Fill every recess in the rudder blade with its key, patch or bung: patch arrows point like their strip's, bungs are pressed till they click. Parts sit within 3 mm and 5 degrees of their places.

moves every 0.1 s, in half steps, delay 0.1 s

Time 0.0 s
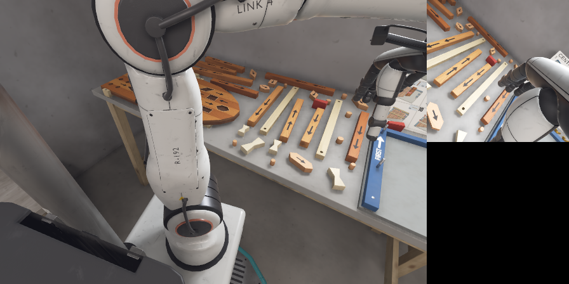C544 R593579358499600500532500595137t521485675i530648677m506649678r482650673l460647646e485513310

hold
B502502499
B506509495
B512518490
R495498503 B518527486
B524534482
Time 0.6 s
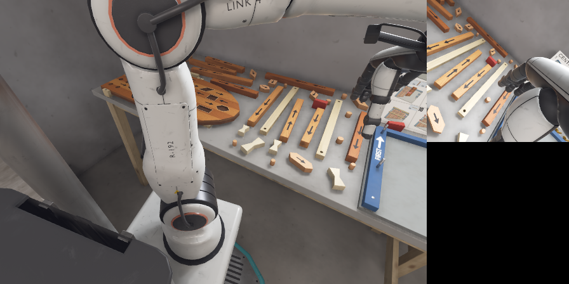C544 R590579360499600500534500594137t521484675i530648677m506649678r482650673l460647646e483513314

B528540478
B532546475
B535550473
B537553471
B538554471
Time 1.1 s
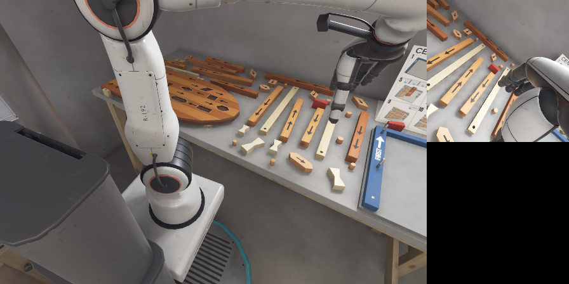C544 R579578374499600500542500591137t521484675i530648677m506649678r482650673l460647646e468513336

R500500500 B538555471
B537553471
B535549473
B532545475
B527539478
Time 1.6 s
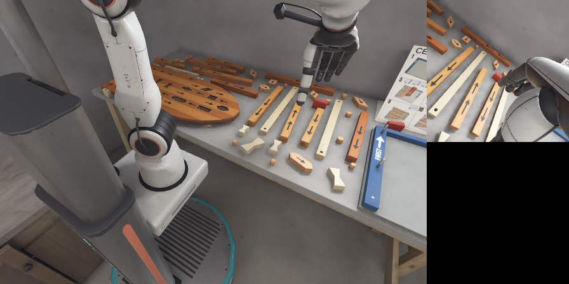C544 R567579393500600500552500585137t521484675i530648677m506649678r482650673l460647646e452513367

B523533482
B518526486
B512517491
B505508496
hold
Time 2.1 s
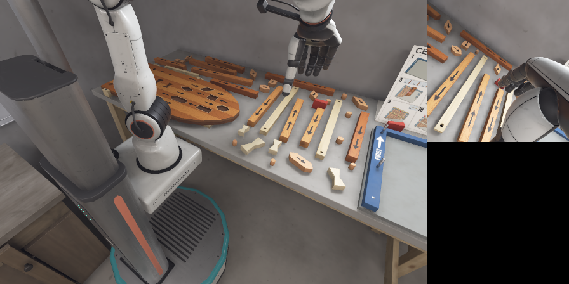C544 R562579402500600500556500583137t521484675i530648677m506649678r482650673l460647646e445513385

hold
hold
hold
hold
E511508
E531522
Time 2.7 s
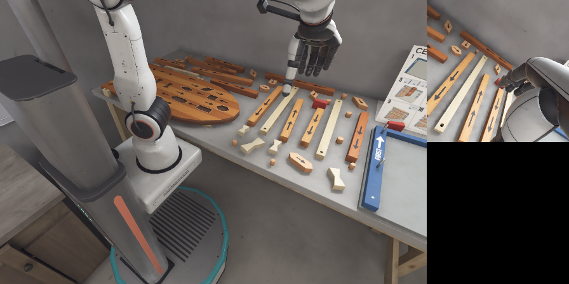C544 R562579402499600500557500582137t521484675i530648677m506649678r482650673l460647646e445513385

E549535
E550536
hold
hold
hold
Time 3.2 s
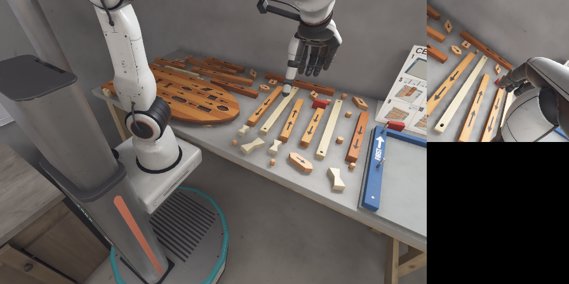C544 R562579402499600500557500582137t521484675i530648677m506649678r482650673l460647646e445513385

hold
hold
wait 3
Ri498500500m500486500r500495501
Ri495500500m500451489r500467498l502482507
Ri493500499m502423457r502420471l506440504
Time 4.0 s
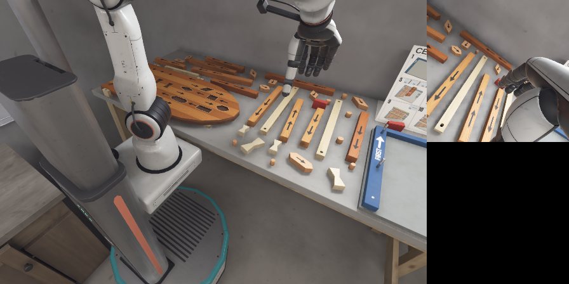C544 R562579402499600500557500582137t521485675i529648677m506639678r482645673l460646646e445513385

Ri494500499m503435436r503419436l510413471
Rm503468449r502452429l507435435
Rr501488455l503474442
Rm500498491r501500484l500499474
Rm501500494r501501496l501500495
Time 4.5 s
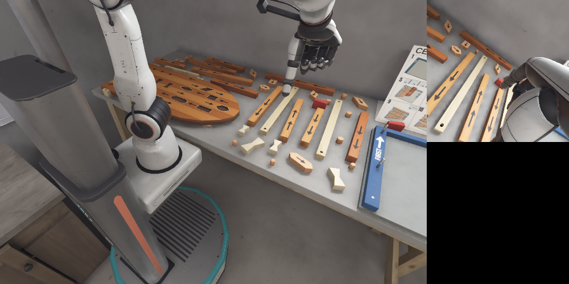C544 R562579402499600500557500582100t521484675i522648676m508562611r485557597l469554591e445513385

Rr501500498l501500497
Rm500500498
Rr500500499l501500497
Rl501501498
Rl500501498
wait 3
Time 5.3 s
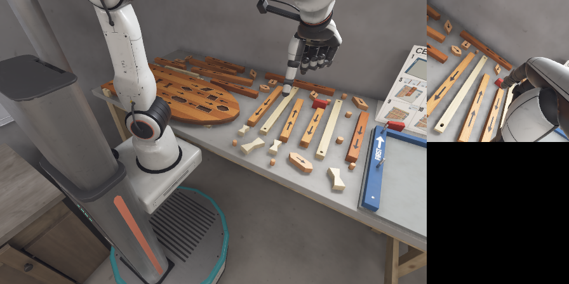C544 R562579402499600500557500582100t521484675i522648676m509562606r486557594l470555585e445513385

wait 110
R500500500500502500500t500503501i500490502
R503500501500508500500t500509501i500484502
R510498501500516500500t500511501i500483501
R516498499500526500500t500511500i500487500
R518498498499534498500t500512500i500487500
R518498498501536497500t500513500i500487500
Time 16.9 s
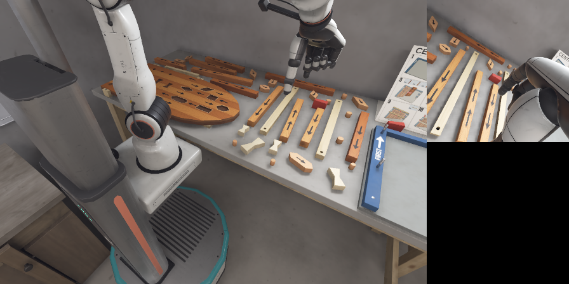C544 R564579401499600500569501573075t522498677i522626678m509562606r486557594l470555585e444513385

R516498499501538497500t500513500i500487500
R516500499499538498500t500512500i500488500
R513498498499538498500t500511500i500488500
R509498496499538498500t500511500i500488500
R506498494499538498500t500510500i500496500
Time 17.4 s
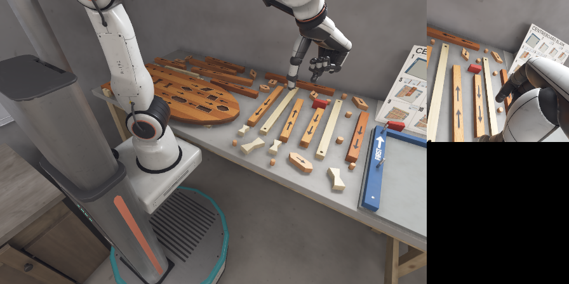C544 R569579401499600500590501544045t522518677i522606678m509562606r486557594l470555585e439513385

R504498495499538498500t500510500i500496500
R499500496499538498500t500510500
R494500494499538498500t500503499i500495499
R490502492499538498500t501515497i502480496m500500497r500500497l500501497
R486508490499538498500t499503500i499499500m500501500r499500500l501500500
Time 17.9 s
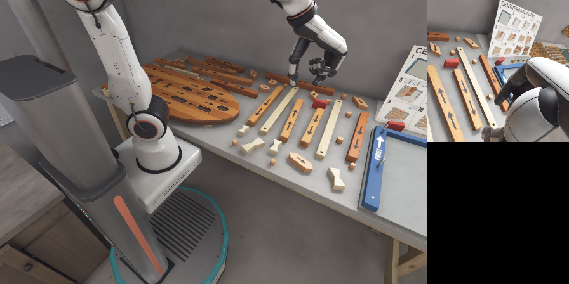C544 R569579399499600501600501508028t522531676i522598677m509561605r486557594l470555585e434514384

R481524489497536499500t501512498i501492498m500500499r500500499l501500499
R476538490497536499500t499496502i498510502m500500502r500500502l500500501
R471550489498538501500m500500501l500500501
R468556488498538501500
R462556487498538501500
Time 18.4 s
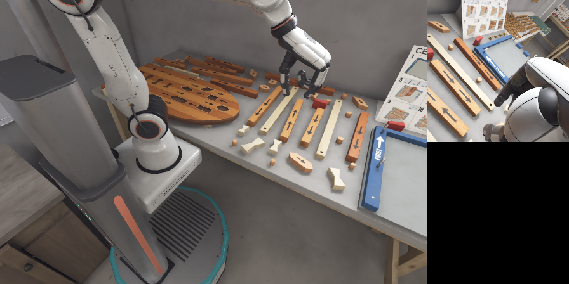C544 R563588396500600501596500472024t521535677i522598678m509562605r486557594l470556585e428515382

R459558486498538501500
R456560484498538501500
R451558485498536501500
R447558483499538503500
R446558484498538504500
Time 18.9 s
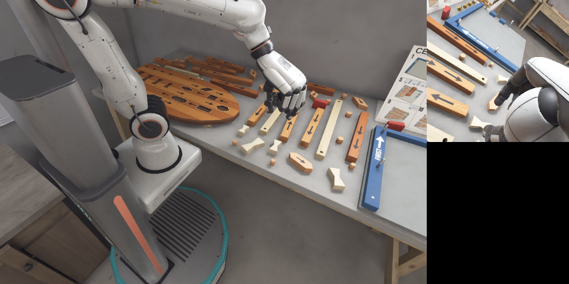C544 R551604392501600501580499440025t521534677i521599678m509562605r486557594l470556585e424516378

R446558484498538504500
R444558482499536503500
R451554485499530503500
R461548488499524503500
R476534492498516504500
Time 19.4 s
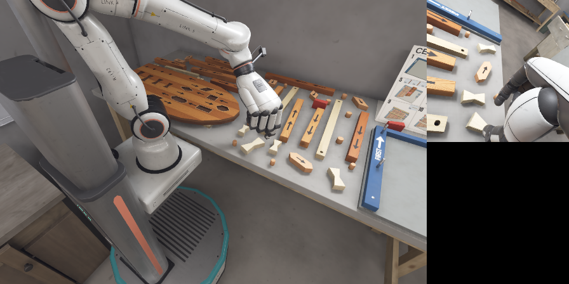C544 R538617388501600501559500419025t521534677i521599678m509562606r486557594l470556585e423517376

R491518497
hold
R500502500501500502500
hold
hold
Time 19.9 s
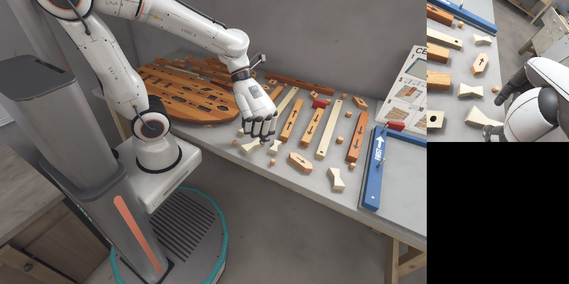C544 R535622387500600500553500415025t521534677i521599678m509562606r486557594l470556585e425516376

hold
R498504501
R497508502
R497510502
R498510501500498500500
R498512501
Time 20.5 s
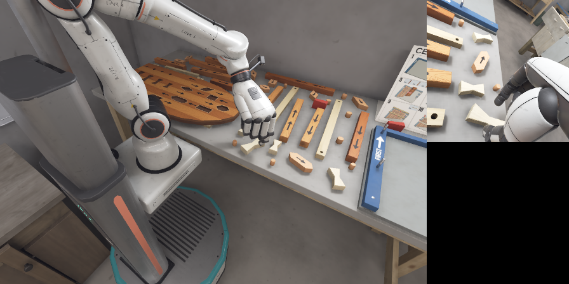C544 R534624388500600500553500415025t521534677i521599678m509562605r486557594l470556585e426516376

R497510502
R498510501500498500500
R500510500
R500512500
R500512500
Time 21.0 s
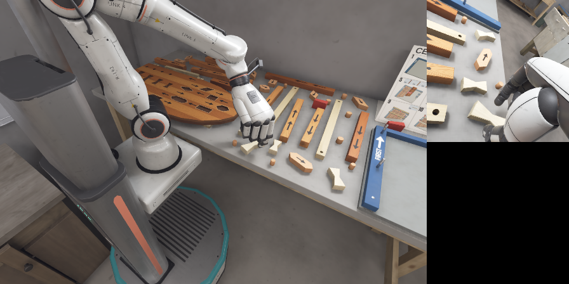C544 R534627388500600500554500416025t521534677i521599678m509562605r486557594l470556585e427516376

R500510500
R500510500
R500510500
R500510500
R500510500
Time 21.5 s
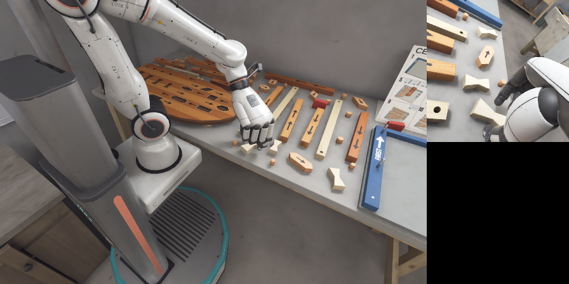C544 R534630388500600500554500416025t521534677i521599678m509562605r486557594l470556585e428515377

R500510500
R500508500
R500506500
R500504500
R500504500
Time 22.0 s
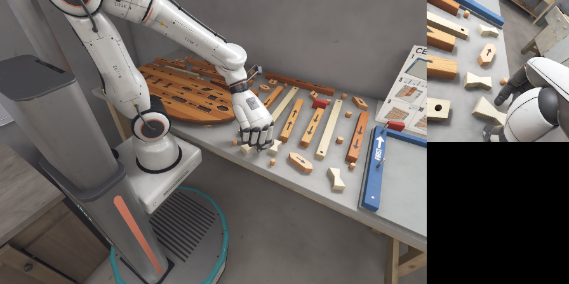C544 R534633388500600500554500416025t521534677i521599678m509562605r486557594l470556585e430515378

R500506500
R500506500
R500504500
R500504500
R500506500
R500500500
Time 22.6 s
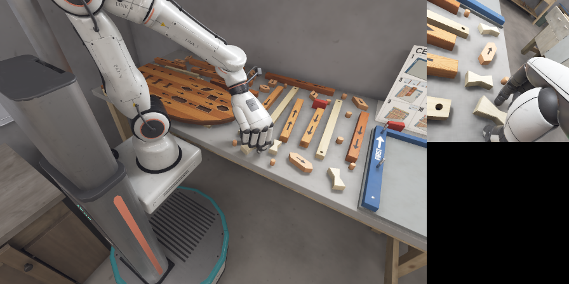C544 R534634388500600500554500416025t521534677i521599678m509562605r486557594l470556585e431515378

hold
R500500500
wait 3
R499496498t500505500i500497500
R499492498t500507500i500495500
R501490497t500507500i500495500
R502492499500502500500t500506500i500495500
R502496499t500505500i500495500
